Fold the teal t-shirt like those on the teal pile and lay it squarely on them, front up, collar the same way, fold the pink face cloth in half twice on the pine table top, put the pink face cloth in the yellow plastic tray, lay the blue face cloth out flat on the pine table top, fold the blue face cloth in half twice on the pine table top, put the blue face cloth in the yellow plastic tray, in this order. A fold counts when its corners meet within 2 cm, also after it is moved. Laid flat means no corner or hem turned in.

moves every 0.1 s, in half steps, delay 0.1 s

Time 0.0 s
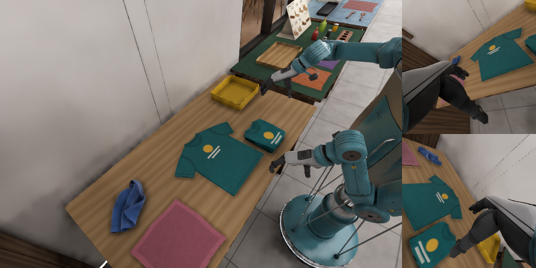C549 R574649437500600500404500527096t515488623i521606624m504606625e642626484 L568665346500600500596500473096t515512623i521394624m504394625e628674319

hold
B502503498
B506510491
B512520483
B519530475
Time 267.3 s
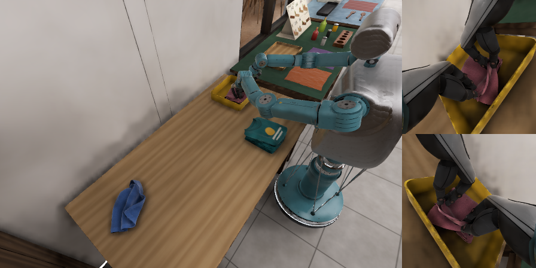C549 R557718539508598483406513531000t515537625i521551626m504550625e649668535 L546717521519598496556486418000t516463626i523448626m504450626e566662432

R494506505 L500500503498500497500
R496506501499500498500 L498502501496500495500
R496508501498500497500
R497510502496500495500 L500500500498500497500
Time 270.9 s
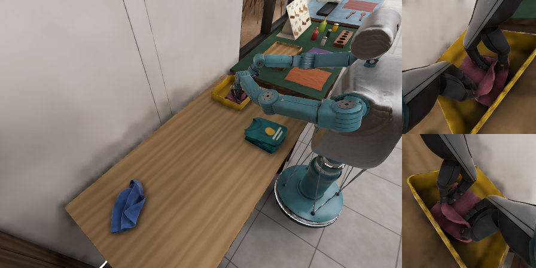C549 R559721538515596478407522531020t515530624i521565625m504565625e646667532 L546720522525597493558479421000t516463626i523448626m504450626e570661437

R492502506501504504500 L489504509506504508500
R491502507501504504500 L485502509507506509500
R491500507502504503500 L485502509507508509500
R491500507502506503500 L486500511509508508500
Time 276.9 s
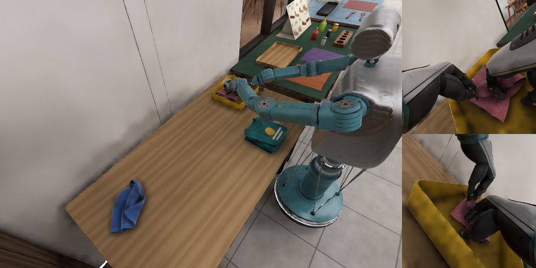C549 R550723532471596502410472533025t515527624i521566625m504567626e659681533 L530713532497595530551527418000t516463626i523448626m504450626e565666429

R494506505
R497510502501500502500
hold
hold
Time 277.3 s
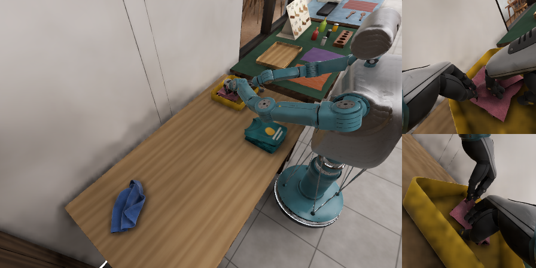C549 R549725533469595504410469532025t515527624i521566625m504567626e658682532 L530713532497595530551527418000t516463626i523448626m504450626e565666429

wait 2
R497500502499500498500t500503501i500496500m500494500
R494498505498500497500
R492498503498500497500t500504500i500496500m500494499
R494498502496500495500t500505500i500495500m500494500
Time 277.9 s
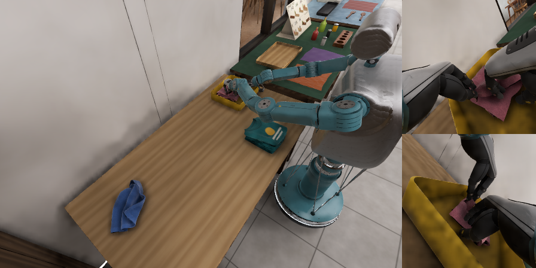C549 R548724533470595503410470532020t515529625i521564625m504563626e657681532 L530713532497595530551527418000t516463626i523448626m504450626e565666429

R493498501t500505500m500495500
R492498503498500497500t500504500i500495500m500495500
R492498503496500495500t500505500i500495500m500494500
R494498502t500505500i500495500m500495500
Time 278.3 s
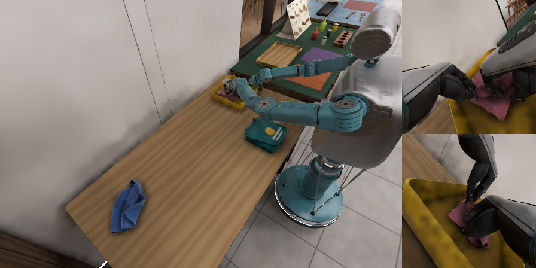C549 R547724534472596501409473533009t515534625i521558625m504557625e655680532 L530713532497595530551527418000t516463626i523448626m504450626e565666429

Rt500505500i500495500m500495500
R500500500t500505500i500495500m500494500
Rt500505500i500495500m500494500
Rt500506500i500494499
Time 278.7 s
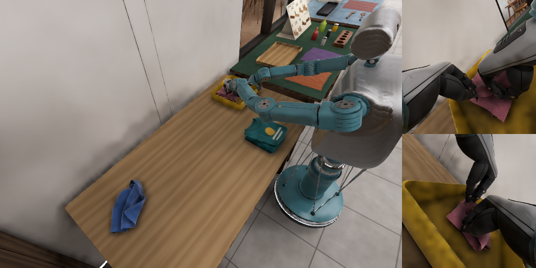C549 R546724534474596500409475533000t515539625i521553626m504551626e654679532 L530713532497595530551527418000t516463626i523448626m504450626e565666429

Rt500506499
R500500500t500506499i500497499m500498499
R498496501t501507497i499495498m500497498
R497490502t501512495i499492497m500495497
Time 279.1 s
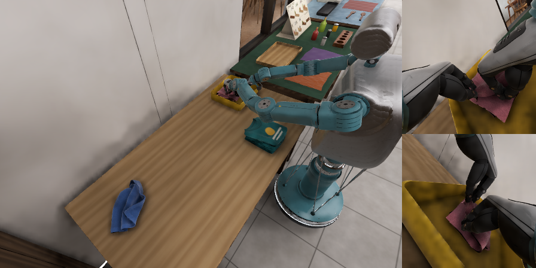C549 R546723534474596500409475533000t515541626i522550626m504548626e654679532 L530713532497595530551527418000t516463626i523448626m504450626e565666429

R497486502499500498500t501515494i499491496m501495497
R497486502
R498490501
Rt502514495m500496498
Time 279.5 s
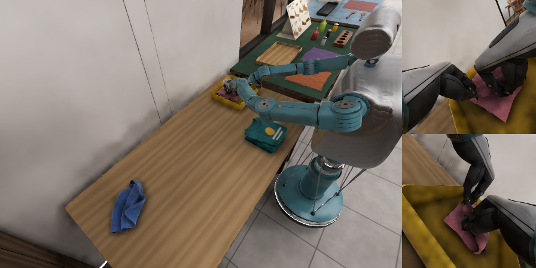C549 R546721535474597500409476533000t515542625i522549625m504547625e653677532 L530713532497595530551527418000t516463626i523448626m504450626e565666429

hold
hold
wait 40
R500498500 L500502500
R502486499497498500500t501510497i498494498m500499499 L500504500500500497500
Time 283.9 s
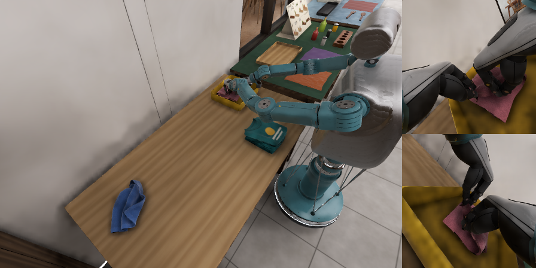C549 R546721535474597500409476533000t515542625i522549625m504546625e653677532 L530713532497595530551527418000t516463626i523448626m504450626e565666429

R506474501493498498500t501498499i499504500m500509500 L502506499498500494500
R504472502492498496500t500486500i500515500m499519500 L504508499496500495500
R504480505493500498500t500483500i500519501m499519500 L504508499496500495500
R501490504495500496500i500515500m500514500 L503508498496502495500
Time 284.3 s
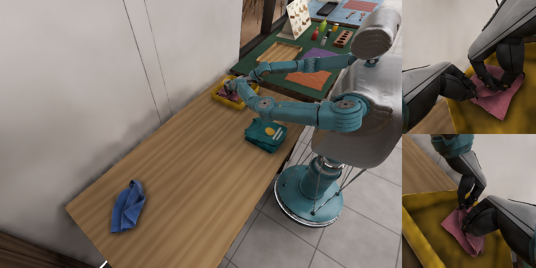C549 R546716534476597495408479533008t515536624i522558625m503559625e653675534 L531715532500596528552524418000t516463626i523448626m504450626e566666430

R499498506495500496500 L502508499496502495500
R496500508496498498500 L502510499498500497500
R495500509496498498500 L503510498499500496500
R493500511496500498500 L503510498499500496500
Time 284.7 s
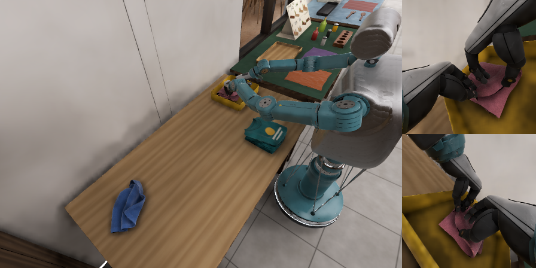C549 R546715536478597492407482533028t515525624i522569625m504569625e653674534 L531717531504596526552521417000t516463626i523448626m504450626e567665431

R492500509 L502508499
R492500509499500498500 L501506502499500498500
R493502508 L500504500
R496506505
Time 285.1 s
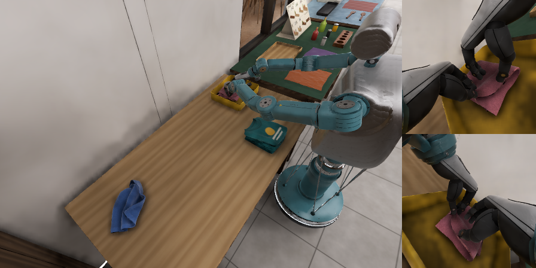C549 R545715538479597490407483533029t515525624i522569625m504569625e650672533 L532718531506597526552519417000t516463626i523448626m504450626e567666432

R497510502
R497518502
R497524502
R498530501501500502500
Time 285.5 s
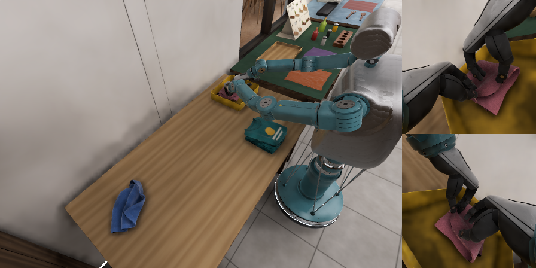C549 R544718539479597490407484534029t515525624i522569625m504569625e649672532 L532718531506597526552519417000t516463626i523448626m504450626e567666432

R500530500
R500520500501500502500
hold
Rt500499500
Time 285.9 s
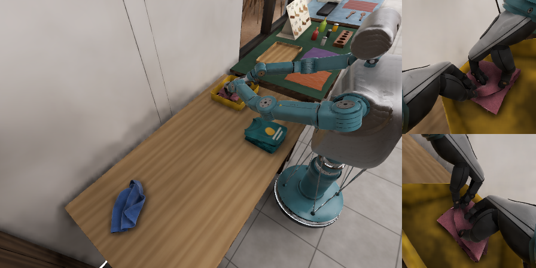C549 R544723539478597491407482533028t515525624i522569625m504569625e649674530 L532718531506597526552519417000t516463626i523448626m504450626e567666432

L500500500
hold
R503502498m501501501 L505500496
R508502494 L508500494
R509502493t501499500e511500511 L509500493
R511500494e511500511 L509500493
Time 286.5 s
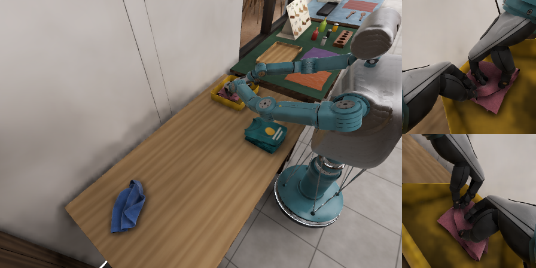C549 R544723538478597491407482533029t515525624i522569625m504569626e650675531 L532718530505596526552519417000t516463626i523448626m504450626e566667430

R509500493 L509502493
R509502493m500499499 L509502493500502497500
hold
Rt500499500m499499499 L502500499500500500500
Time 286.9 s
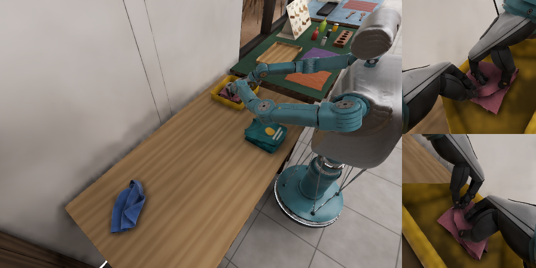C549 R547723536478597491407482533030t516525624i522569625m505570626e652675533 L535718529506596526552519417000t516463626i523448626m504450626e565668427

hold
L500500500
Rt500502500i500497500m500498500
Rt500504500i500495500m500496500
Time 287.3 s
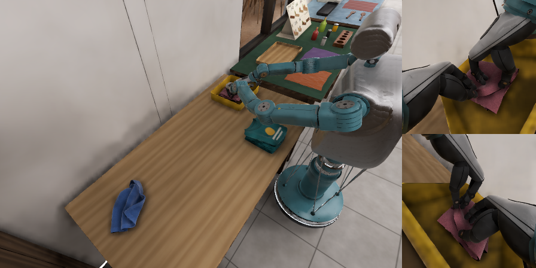C549 R547723536478597491407482533030t516524624i522569625m504569625e652676533 L535718528506596526552519417000t516463626i523448626m504450626e565668427

R500502500i500495500
Rt500504500i500494500m500495500
Rt499504500i500494500m500495500
Rt499504500i499494500m500495500
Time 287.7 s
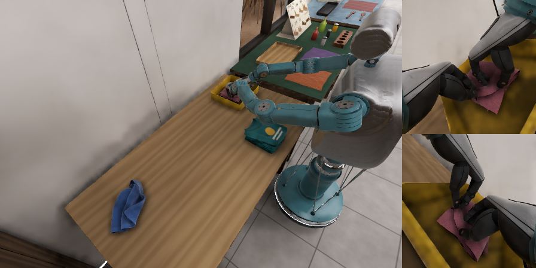C549 R547723536478597491407482533021t516528624i522563626m504565625e652676533 L535718528506596526552519417000t516463626i523448626m504450626e565668427

Rt500505500i499493500m500495500
Rt500505500i500493499m500494500
Rt500505500i500492499m500494500
Rt500506499i500492499m500494499
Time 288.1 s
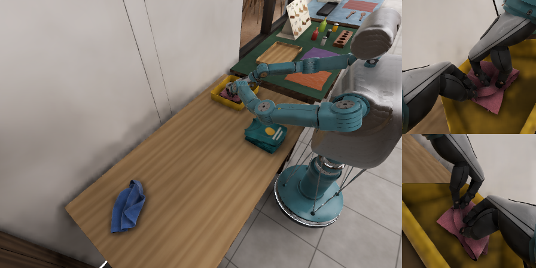C549 R547723536478597491407482533013t515531625i521557626m504561626e652676533 L535718529506596526552519417000t516463626i523448626m504450626e565668427

Rt500507499i500492499m500493499
Rt500507499i500492498m500493499
Ri500492498m500493499
Rt499506500m500493499
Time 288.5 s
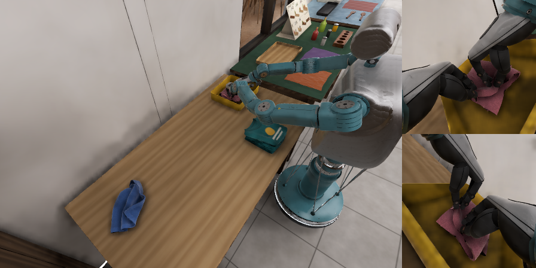C549 R547723536478597491407482533003t516535625i522551626m504556626e652675533 L535718529506596526552519417000t516463626i523448626m504450626e565668427

Rt499506500m501498499
Rt499507499
Rt500509499
Rm500498499
